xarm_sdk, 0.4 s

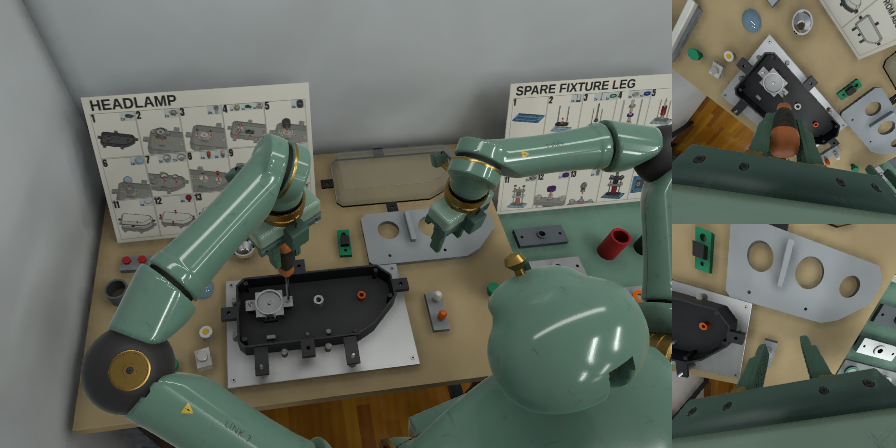R 479 -97 129, 1 0 -100, 27 -96 0, 44. L 505 208 204, 0 0 -100, 32 -95 0, 29. Base. Camera 89 314 902, 52 -24 -82, -37 -93 4
right.set_servo_cartesian([478.7, -97.1, 128.7, 180.0, -0.4, 15.5])
right.set_gripper_position(344)
left.set_servo_cartesian([504.8, 208.4, 204.5, -179.8, 0.2, 18.8])
left.set_gripper_position(222)
base.move(0.0, 0.0, 0.0)

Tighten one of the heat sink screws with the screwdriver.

right.set_servo_cartesian([478.8, -97.0, 128.4, 179.9, -0.4, 15.5])
left.set_servo_cartesian([504.3, 209.5, 204.3, -179.9, -0.3, 74.2])
left.set_gripper_position(1)
